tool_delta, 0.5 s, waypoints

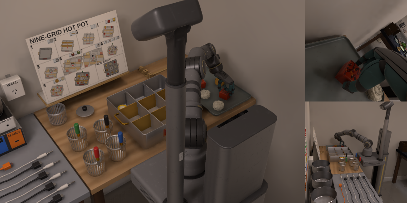R 305 1074 1406, 0 100 0, 77 0 -64, 28, tips 13 11 104, 12 68 106, 5 37 62. Base. Camera 1109, -2 62 78, 100 3 0

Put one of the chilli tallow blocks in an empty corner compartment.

R500500500500500500481t501517497i502482497m500500497 B500500500
